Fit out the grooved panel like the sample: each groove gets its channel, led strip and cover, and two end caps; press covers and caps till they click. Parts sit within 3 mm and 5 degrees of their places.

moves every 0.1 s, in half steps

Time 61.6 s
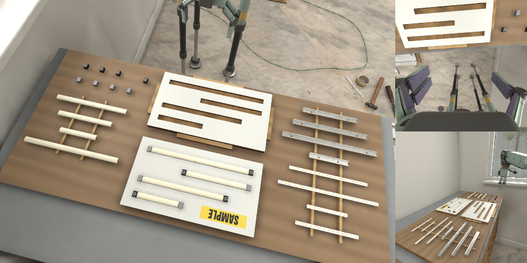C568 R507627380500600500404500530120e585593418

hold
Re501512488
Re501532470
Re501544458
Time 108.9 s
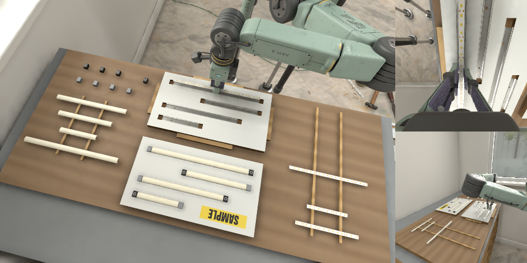C568 R518667357500600500478500403009e605604333

R502512498
R502512500
R500510500
R500506500
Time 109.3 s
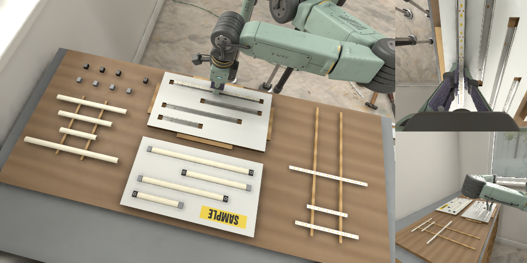C568 R518670357500600500478500403009e605605332

R500506500
hold
hold
hold
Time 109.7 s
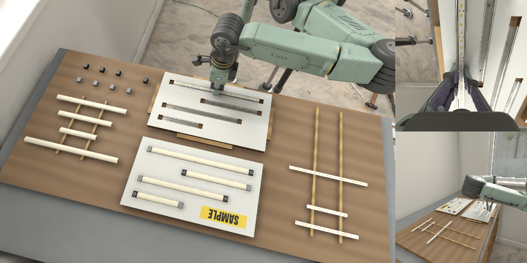C568 R518671357500600500478500403009e605606332

R500500500500500500517
hold
hold
hold
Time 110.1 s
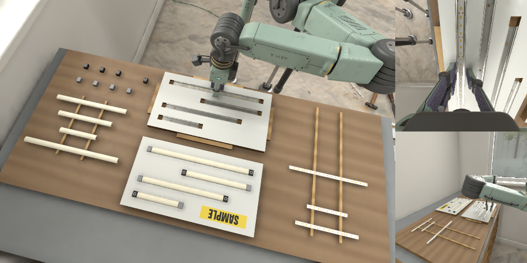C568 R518670357500600500478500403026e605606332

hold
hold
R502492498
R502478496
R514466480
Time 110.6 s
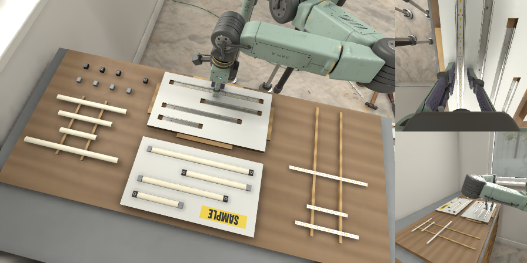C568 R518668356500600500478500403026e605605333

R532462453
R549468427
R558484412
R561496406
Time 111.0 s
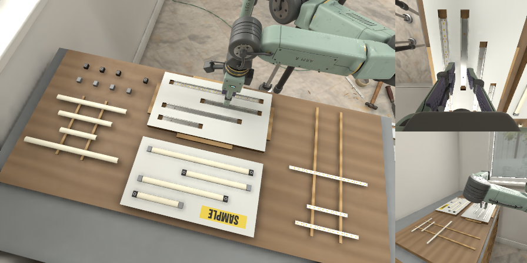C568 R527662342500600500477500403026e618607338

R563500405
R563502405
R566502403
R566502403
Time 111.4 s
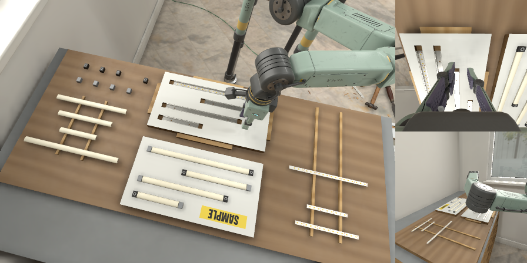C568 R541662322499600501477500403026e628612343

R566502403
R563502405
R563502405
R564504403
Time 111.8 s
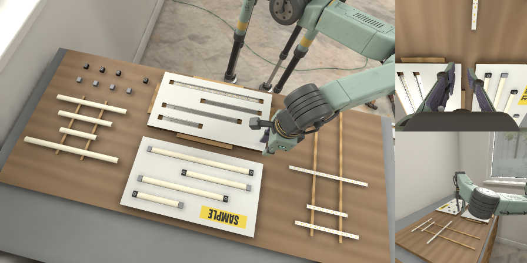C568 R554662302500600501477501403026e632615346

R563502405
R561502404
R562502402
R562502402
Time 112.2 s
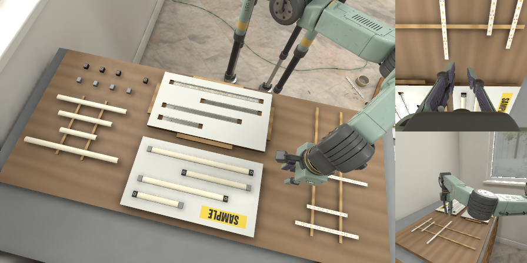C568 R568663281500600501478501403026e631616344

R561502404
R561502406
R559502406
R552502417
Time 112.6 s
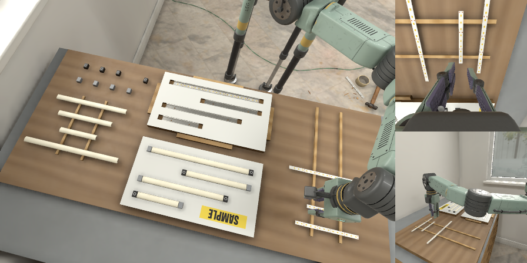C568 R581663261499600501478501403026e624617339

R544500431
R530500449
R518500464
R508500479
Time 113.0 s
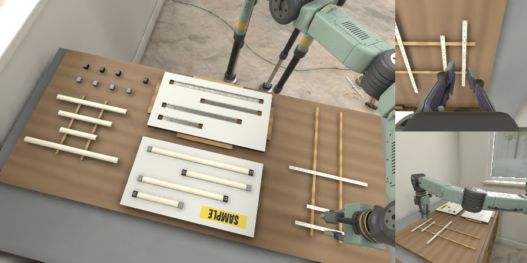C568 R589664250499600501478501403026e616617334

hold
hold
hold
hold
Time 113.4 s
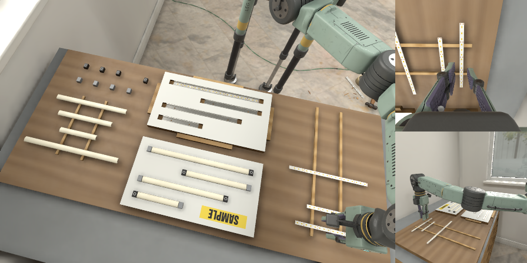C568 R589663249500600500478500403026e615617334

hold
R504510496
R511524495
R515538496
R515544496
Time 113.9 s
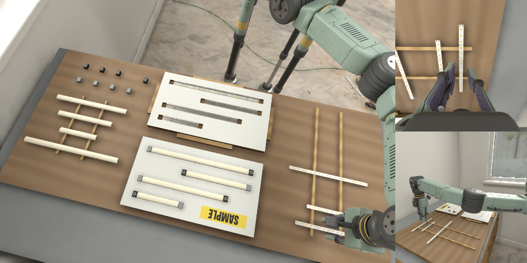C568 R591668248500600500477500403026e616619334

R508538497
R502524498
R500510500
hold
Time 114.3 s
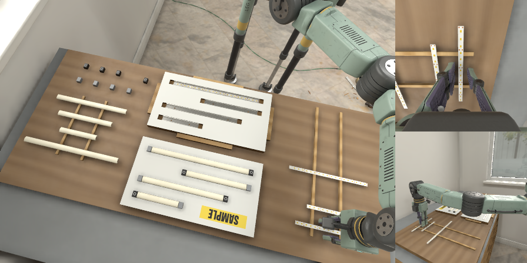C568 R592674247500600500478500403026e617622334

hold
hold
R500500500500500500480
hold
hold
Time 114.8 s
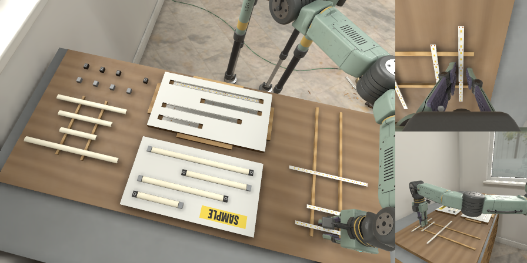C568 R592674248500600500478500403018e617622334

hold
hold
hold
hold
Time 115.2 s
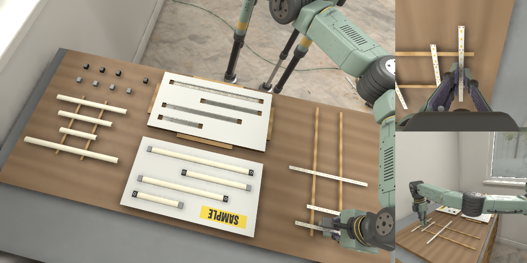C568 R592674248500600500478500403009e617622334

hold
R500492500
R500476502
R490460515
R474446537
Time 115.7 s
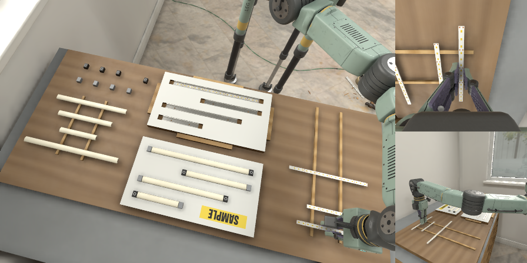C568 R592669249500600500478500403009e618620335

R456450563
R444466584
R439486596
R436496597e539506527
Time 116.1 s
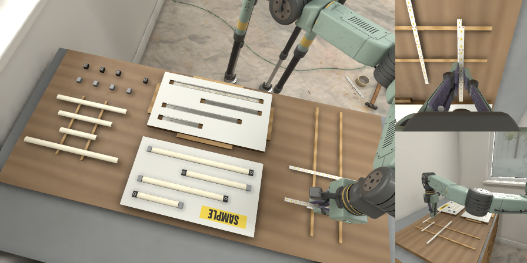C568 R581662265500600499477499403009e627616341

R434500597e530504522
R432500599e524502519
R432500599
R434500597
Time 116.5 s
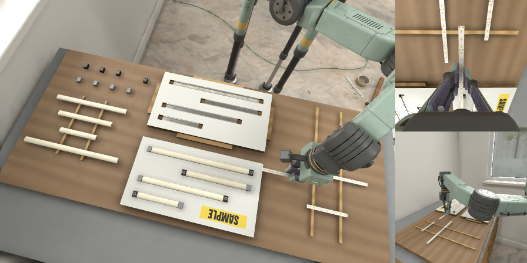C568 R567661285500600499478499403009e633616346

R434502599
R434500601
R432500601
R434500597
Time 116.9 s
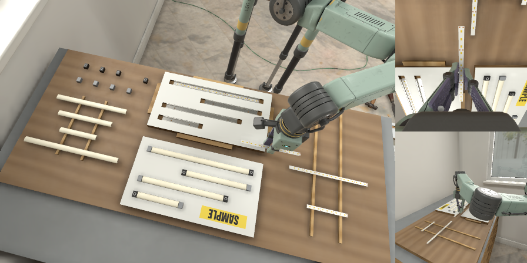C568 R554662306501600499478499403009e633614347

R432500597
R432500597
R435502595
R437504593
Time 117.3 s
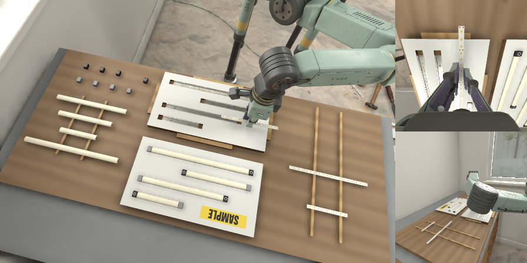C568 R540662327500600499478499403009e628610343

R444510582
R454518569
R468522547
R483522522
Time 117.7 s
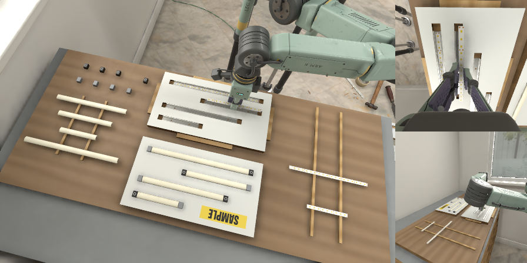C568 R530665341500600499478499403009e621608339

R493518507
R498510502
hold
hold
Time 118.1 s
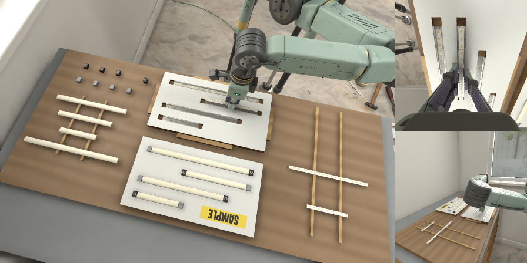C568 R530667342500600500478500403009e620609338

hold
R500506498
R502512498
R502512500
R500510500
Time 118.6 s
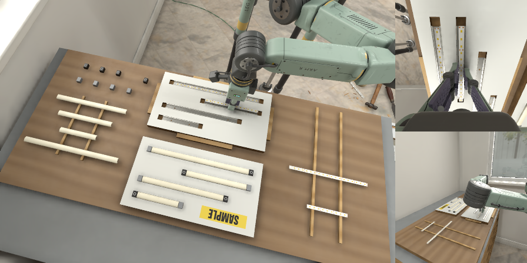C568 R530669342500600500478500403009e620610338

R500508500
R500506500
hold
hold
